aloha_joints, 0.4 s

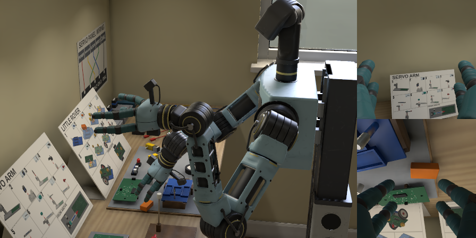R joints 43 8 -69 96 13 -102 -10, 474 8 72, 48 -14 -87, 24 97 -3, 59, tips 19 -38 131, 19 38 131, -19 38 131, -19 -38 131. L joints 24 29 38 136 58 -85 88, 471 374 485, 98 -19 -7, -19 -98 3, 112, tips 19 66 131, 19 -66 131, -19 -66 131, -19 66 131. Torso joints 679. Base. Camera 81 1598 980, 17 -91 -37, -98 -18 0
[0.421, 0.507, 0.667, 2.370, 1.010, -1.491, 1.543, 1.00, 0.019, 0.066, 0.131, 0.019, -0.066, 0.131, -0.019, -0.066, 0.131, -0.019, 0.066, 0.131, 0.744, 0.131, -1.200, 1.683, 0.220, -1.776, -0.169, 0.53, 0.019, -0.038, 0.131, 0.019, 0.038, 0.131, -0.019, 0.038, 0.131, -0.019, -0.038, 0.131, 0.679, 0.000, 0.000, 0.000]

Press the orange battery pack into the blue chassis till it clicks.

[0.421, 0.506, 0.668, 2.371, 1.011, -1.491, 1.542, 1.00, 0.019, 0.066, 0.131, 0.019, -0.066, 0.131, -0.019, -0.066, 0.131, -0.019, 0.066, 0.131, 0.760, 0.069, -1.221, 1.589, 0.165, -1.753, -0.123, 0.54, 0.019, -0.038, 0.131, 0.019, 0.038, 0.131, -0.019, 0.038, 0.131, -0.019, -0.038, 0.131, 0.679, 0.000, 0.000, 0.000]
